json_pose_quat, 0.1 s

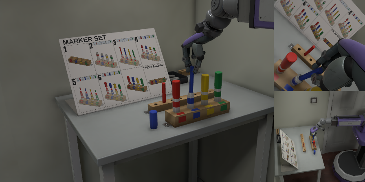R 670 -20 175, 0 0 -100, 98 17 0, 6, tips 15 36 122, 24 57 121, 7 57 123, -8 30 72, -17 31 65. Base. Camera -84 503 425, 87 -37 -33, -41 -91 -5
{"arm": {"position": [0.670, -0.020, 0.175], "rotation": [0.003, 0.643, 0.766, 0.000], "gripper": 0.006, "thumb": [0.015, 0.036, 0.122], "index": [0.024, 0.057, 0.121], "middle": [0.007, 0.057, 0.123], "ring": [-0.008, 0.030, 0.072], "little": [-0.017, 0.031, 0.065]}, "base": [0.000, 0.000, 0.000]}

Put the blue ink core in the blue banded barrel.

{"arm": {"position": [0.669, -0.019, 0.172], "gripper": 0.000, "thumb": [0.015, 0.040, 0.121], "index": [0.024, 0.055, 0.121], "middle": [0.006, 0.056, 0.122], "little": [-0.017, 0.032, 0.066]}}
